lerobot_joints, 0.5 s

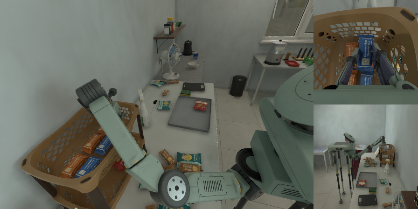R joints -36 111 55 59 66 103 51, 803 -63 1214, 17 -51 -84, -98 -3 -18, 32. Torso joints 619. Base. Camera 455 378 1627, 26 -79 -56, -96 -26 -7
{"j1.pos": -36.3, "j2.pos": 111.0, "j3.pos": 54.6, "j4.pos": 59.2, "j5.pos": 66.3, "j6.pos": 103.5, "j7.pos": 50.7, "grip.pos": 26, "t1.pos": 619.1, "forward.pos": 0.0, "left.pos": 0.0, "turn_left.pos": 0.0}

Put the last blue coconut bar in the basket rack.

{"j1.pos": -38.7, "j2.pos": 107.7, "j3.pos": 56.8, "j4.pos": 66.7, "j5.pos": 68.2, "j6.pos": 101.3, "j7.pos": 48.6, "grip.pos": 26, "t1.pos": 619.1, "forward.pos": -0.1, "left.pos": -0.3, "turn_left.pos": 0.0}
